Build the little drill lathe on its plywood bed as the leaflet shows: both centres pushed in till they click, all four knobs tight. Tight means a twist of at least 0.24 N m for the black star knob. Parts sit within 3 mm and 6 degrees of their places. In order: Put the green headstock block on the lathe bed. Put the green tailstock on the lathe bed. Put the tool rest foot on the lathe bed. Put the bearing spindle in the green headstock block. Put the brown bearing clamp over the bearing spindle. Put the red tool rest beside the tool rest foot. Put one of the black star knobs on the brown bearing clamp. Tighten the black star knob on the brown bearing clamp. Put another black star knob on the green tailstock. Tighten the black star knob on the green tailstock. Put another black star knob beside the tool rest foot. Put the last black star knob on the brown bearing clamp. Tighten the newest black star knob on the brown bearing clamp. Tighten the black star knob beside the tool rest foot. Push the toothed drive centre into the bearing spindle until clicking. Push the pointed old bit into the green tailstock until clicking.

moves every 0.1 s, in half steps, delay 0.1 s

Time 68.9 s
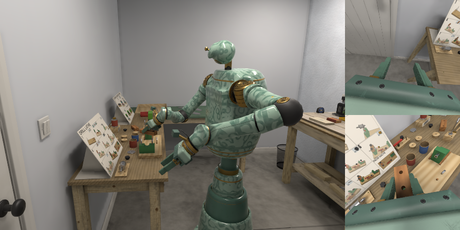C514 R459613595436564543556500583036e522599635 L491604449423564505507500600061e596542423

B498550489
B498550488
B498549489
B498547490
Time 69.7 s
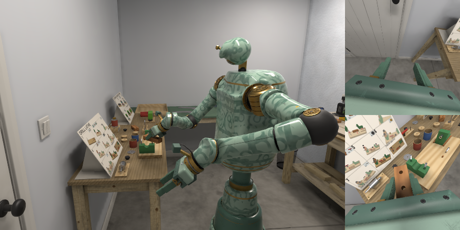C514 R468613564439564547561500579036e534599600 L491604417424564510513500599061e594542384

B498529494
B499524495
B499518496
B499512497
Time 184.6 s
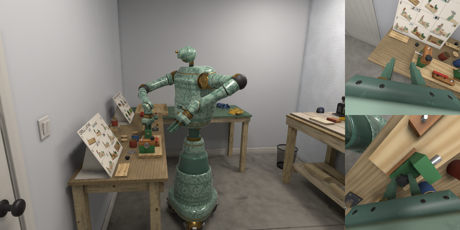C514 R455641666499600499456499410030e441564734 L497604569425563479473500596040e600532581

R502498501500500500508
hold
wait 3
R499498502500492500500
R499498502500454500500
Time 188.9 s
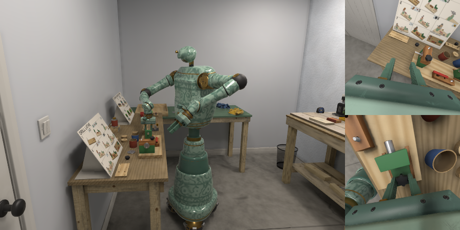C514 R455641666499600500401499515030e443573737 L497604569425563479473500596040e600532581

R502500501500608500500
R500500500500608500500
R500500500500608500500
R500500500499608502500
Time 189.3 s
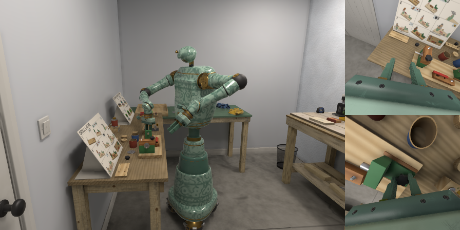C514 R455641666499600500441500581030e443571737 L497604569425563479473500596040e600532581

R500500500499608502500
R500500500498608499500
R502500501498610499500
R502500501500610500500
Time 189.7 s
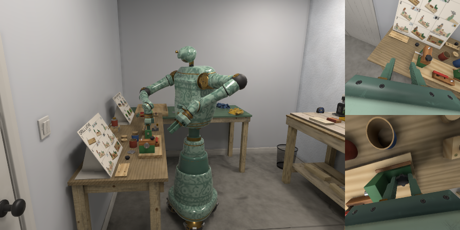C514 R455641666499600500518500598030e443570736 L497604569425563479473500596040e600532581

R501500503500608500500
R501500503499608502500
R501500503499608502500
R501500503499608502500
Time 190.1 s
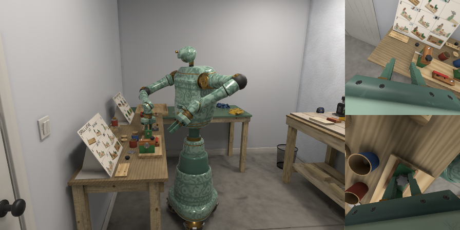C514 R455641666499600500584501555030e442569736 L497604569425563479473500596040e600532581

R501500503499608502500
R501500503499608502500
R501500503499608502500
R501500503500608500500
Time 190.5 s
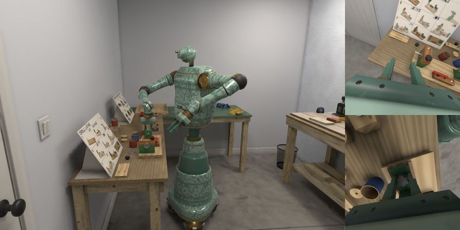C514 R455641666499600499598500478030e442567736 L497604569425563479473500596040e600532581

R501500503500608500500
R501500503500608500500
R501500503500608500500
R501500503500608500500
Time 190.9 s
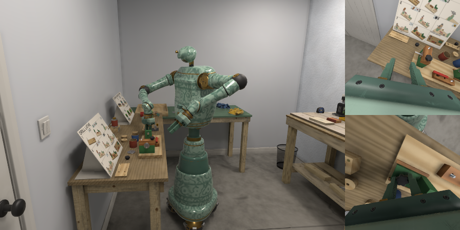C514 R455641666499600499552500415030e441566735 L497604569425563479473500596040e600532581

R501500503500610500500
R502500501500610500500
R502500501500600500500
R502500501500562500500
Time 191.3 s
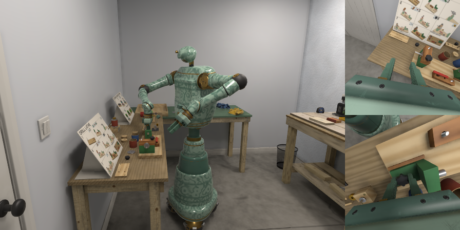C514 R455641666499600500474499403030e441564734 L497604569425563479473500596040e600532581

R502500501500524500500
hold
hold
R502500501500500500510
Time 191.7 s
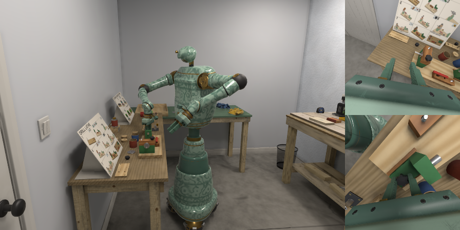C514 R455641666499600500457499410030e441564734 L497604569425563479473500596040e600532581

R502500501500500500508
hold
hold
R499498502500492500500
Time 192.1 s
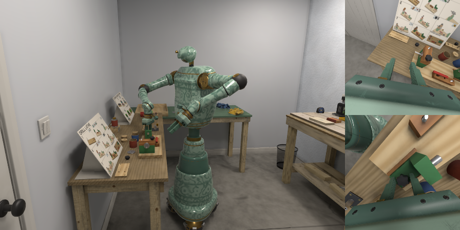C514 R456641666499600500457499410038e441564734 L497604569425563479473500596040e600532581

R499498502500454500500
R500500500500414500500
R500500500500396500500
R500498500500392500500
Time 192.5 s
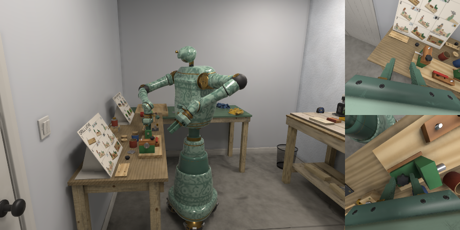C514 R455641667499600500498500400038e441565735 L497604569425563479473500596040e600532581

R500498500500392500500
R502500501500392500500
R502500501500392500500
R500500500500392500500
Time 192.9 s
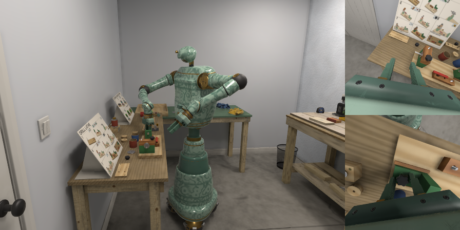C514 R455641667499600499570500429038e441567736 L497604569425563479473500596040e600532581

R500500500500392500500
R500498500500392500500
R500498500500392500500
R502500501501392503500
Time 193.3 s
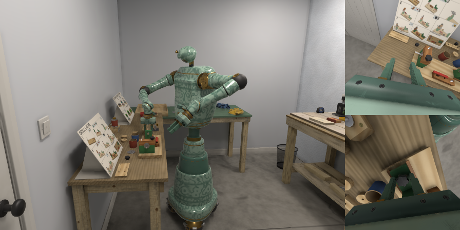C514 R455641666500600499600500501038e442568736 L497604569425563479473500596040e600532581

R502500501501392503500
R500500500500392500500
R500500500500392500500
R499500502500392500500
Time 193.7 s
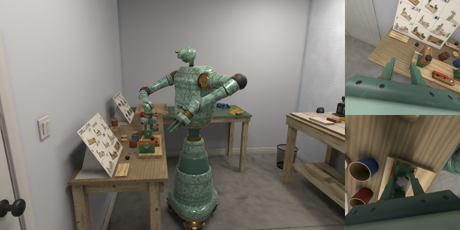C514 R455641666499600499568501573038e442570736 L497604569425563479473500596040e600532581

R502498501500392500500
R502498501500392500500
R500500500500392500500
R500500500500392500500
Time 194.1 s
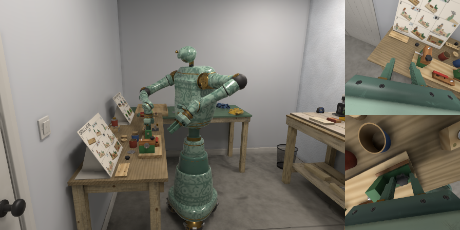C514 R456641666500600499495501600038e443571737 L497604569425563479473500596040e600532581

R500500500500392500500
R500498500499392502500
R500498500499392502500
R501500503500392500500
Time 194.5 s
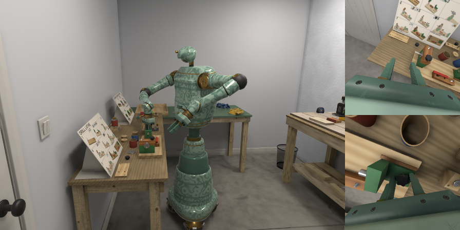C514 R455641666499600499424500565038e443572737 L497604569425563479473500596040e600532581

R501500503500392500500
R500500500500398500500
R500500500500436500500
R500498500500476500500
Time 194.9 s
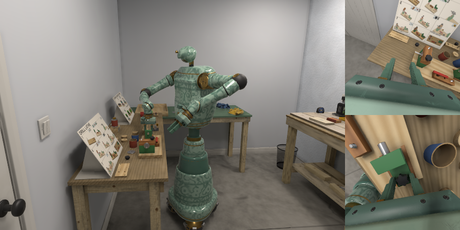C514 R455641666500600499400500496038e444573737 L497604569425563479473500596040e600532581

hold
R500500500500500500462
hold
R502500501
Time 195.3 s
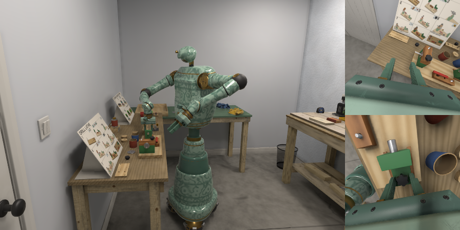C514 R455641666500600499400500492030e444573737 L497604569425563479473500596040e600532581

hold
R502500501500508500500
R502500501500546500500
R502500501500586500500
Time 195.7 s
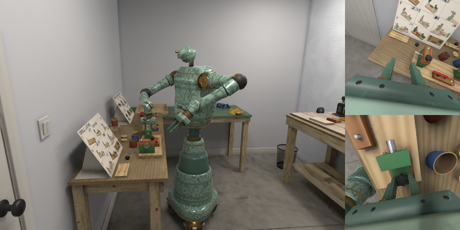C514 R455641666500600499400500506030e444573737 L497604569425563479473500596040e600532581

R502500501500604500500
R502500501500608500500
R502500501500608500500
R502500501500608500500
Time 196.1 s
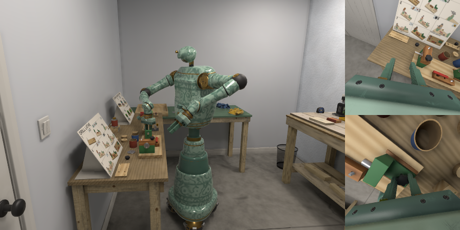C514 R455641666499600499434500575030e443572737 L497604569425563479473500596040e600532581

R502500501500608500500
R502500501500608500500
R502500501500608500500
R502500501500610500500
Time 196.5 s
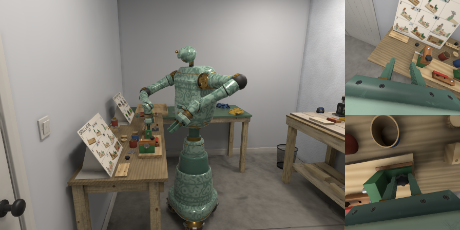C514 R455641666499600500508501600030e443571737 L497604569425563479473500596040e600532581

R502500501500610500500
R502500501500608500500
R502500501500608500500
R501500503500608500500
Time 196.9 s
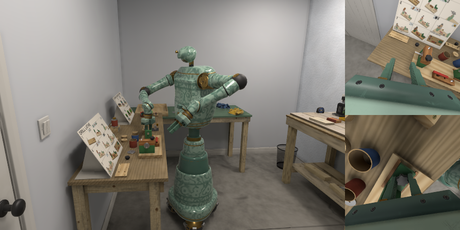C514 R455641666499600500578501563030e442569736 L497604569425563479473500596040e600532581

R501500503499608502500
R501500503499608502500
R501500503499608502500
R501500503500608500500
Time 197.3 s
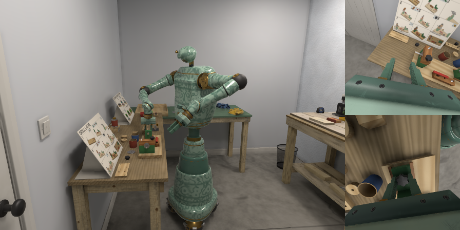C514 R455641666499600499599501488030e442568736 L497604569425563479473500596040e600532581

R501500503500608500500
R501500503500608500500
R501500503500608500500
R501500503500608500500
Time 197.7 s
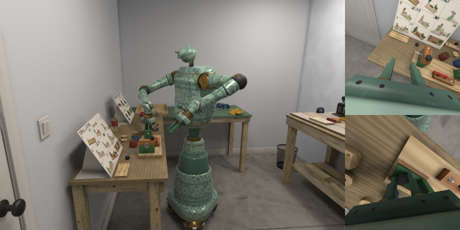C514 R455641666499600499560500420030e441566735 L497604569425563479473500596040e600532581

R501500503500610500500
R502500501500610500500
R502500501500608500500
R501500503500600500500
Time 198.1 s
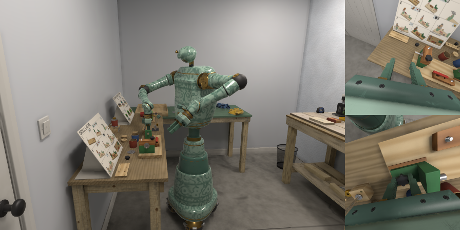C514 R455641666499600500484500401030e441565734 L497604569425563479473500596040e600532581

R501500503500564500500
hold
hold
hold
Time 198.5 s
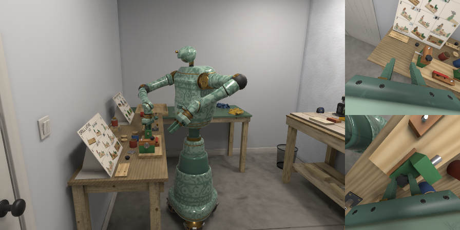C514 R455642666500600500457499410030e441564734 L497604569425563479473500596040e600532581

R502500501500500500510
R502500501500500500508
hold
hold
R499498502499476502500
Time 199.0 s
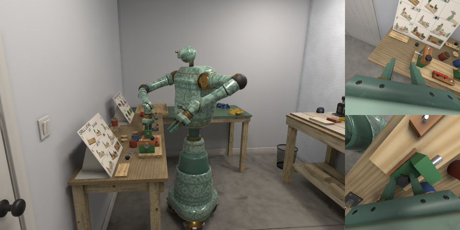C514 R456642666500600500457500410038e441564734 L497604569425563479473500596040e600532581

R499498502499432502500
R500500500500402500500
R500500500501392498500
R501498498500392500500
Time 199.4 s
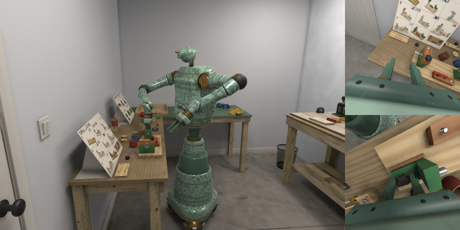C514 R455642667499600499507499400038e441565735 L497604569425563479473500596040e600532581

R500498500500392500500
R502500501502392501500
R502500501502392501500
R500500500500392500500
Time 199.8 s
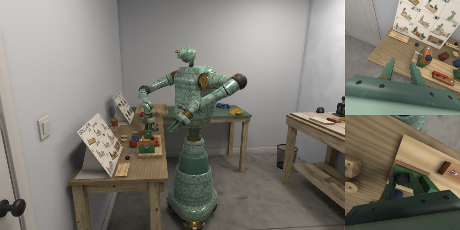C514 R456642667499600500577500436038e442567735 L497604569425563479473500596040e600532581

R500500500500392500500
R500500500500392500500
R500498500500392500500
R500498500500392500500
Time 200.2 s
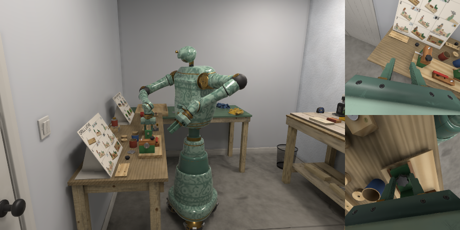C514 R456642666500600499599501511038e442569736 L497604569425563479473500596040e600532581

R502500501500392500500
R499500502500392500500
R499500502499392502500
R500500500499392502500
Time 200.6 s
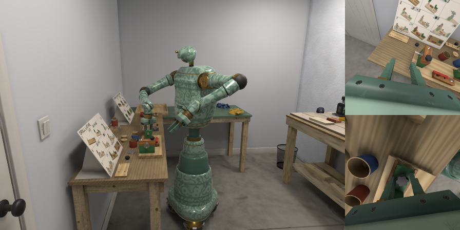C514 R455641666500600499561501579038e442570737 L497604569425563479473500596040e600532581

R502500501500392500500
R502498501502392501500
R500498500502392501500
R500498500500392500500
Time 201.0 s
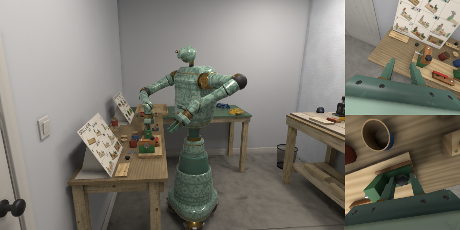C514 R455642667499600500485500599038e443571737 L497604569425563479473500596040e600532581

R500500500500392500500
R502500501500392500500
R502500501500390500500
R500500500500392500500
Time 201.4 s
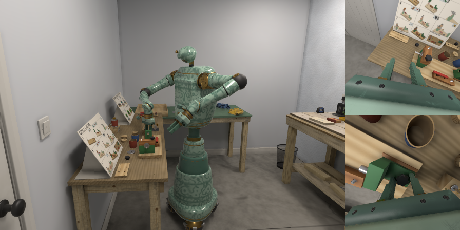C514 R456642666499600500418500557038e443572737 L497604569425563479473500596040e600532581

R500500500500392500500
R500498500500416500500
R499498502500458500500
hold
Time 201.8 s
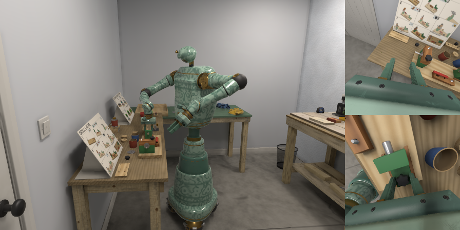C514 R455641666499600500400499494038e444573737 L497604569425563479473500596040e600532581

hold
R502500501500502500462
hold
hold
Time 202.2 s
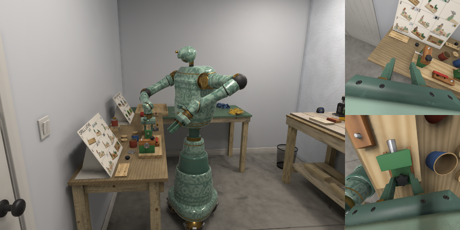C514 R455642667499600500400499492030e444573737 L497604569425563479473500596040e600532581

hold
R500500500500524500500
R500500500500566500500
R500500500500596500500
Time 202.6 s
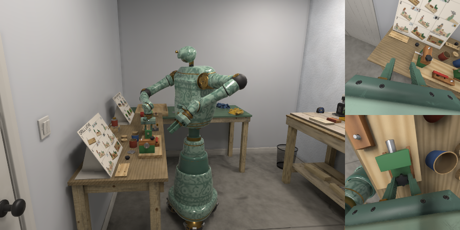C514 R455642667499600500400499506030e444573737 L497604569425563479473500596040e600532581

R500500500500608500500
R500500500500608500500
R500500500499608502500
R500500500499608502500
